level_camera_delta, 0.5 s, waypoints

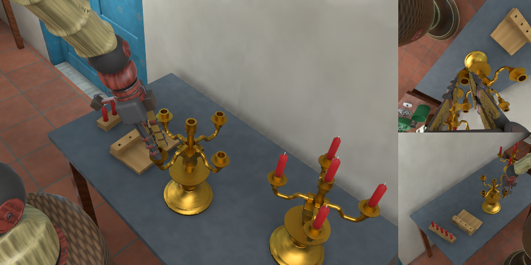R -76 664 627, 31 95 -1, 1 0 100, 25. Base. Camera 1700, 3 70 72, 100 -4 0

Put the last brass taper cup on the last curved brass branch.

R499505500500500500475 B500500500
